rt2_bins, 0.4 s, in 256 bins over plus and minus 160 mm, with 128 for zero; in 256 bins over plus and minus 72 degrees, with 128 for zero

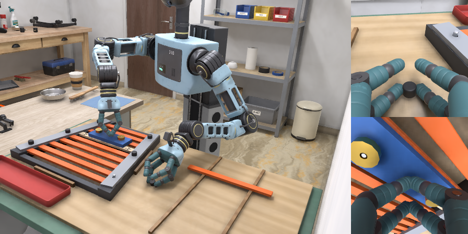R 477 168 75, 13 35 -93, -94 34 0, 0, tips 19 -2 129, 19 6 129, -19 4 130, -19 -4 130. L 470 462 40, 86 27 -43, 30 -95 0, 11, tips 19 14 131, 19 -14 131, -19 -15 131, -19 15 131. Base. Camera 903 1178 587, -54 -75 -38, -82 57 4

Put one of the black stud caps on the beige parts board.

0 128 128 128 128 128 128 254 128 128 128 128 128 128 128 128 128 128 128 128 127 127 127 128 128 128 229 128 128 128 128 128 128 128 129 129 128 128 128 128 128 128
